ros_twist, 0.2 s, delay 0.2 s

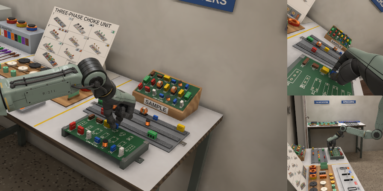R 585 74 60, 6 2 -100, 92 38 6, 0, tips 19 44 148, 22 66 150, 8 53 77, -13 51 68. Base. Camera 213 -753 628, 44 78 -45, 89 -43 12

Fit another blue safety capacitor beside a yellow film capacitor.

twist: {linear: {x: 0.004, y: 0.002, z: -0.006}, angular: {x: 0.00, y: 0.00, z: 0.00}}
gripper: {position: 0.000}
thumb: {thumb_x: 0.000, thumb_y: 0.000, thumb_z: 0.000}
index: {index_x: 0.000, index_y: 0.000, index_z: 0.000}
middle: {middle_x: 0.000, middle_y: 0.000, middle_z: 0.000}
ring: {ring_x: 0.000, ring_y: 0.000, ring_z: 0.000}
cmd_vel: {linear: {x: 0.000, y: 0.000}, angular: {z: 0.00}}
